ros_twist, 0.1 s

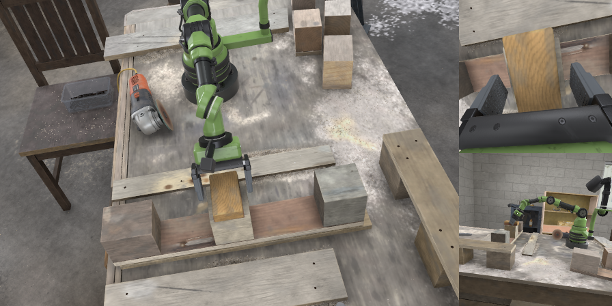R 533 8 157, 47 0 -88, 0 -100 0, 94. Camera 1136 49 921, -68 -2 -74, 11 99 -13

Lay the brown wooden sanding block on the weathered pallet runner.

twist: {linear: {x: 0.001, y: 0.000, z: 0.010}, angular: {x: 0.00, y: 0.00, z: 0.00}}
gripper: {position: 0.094}
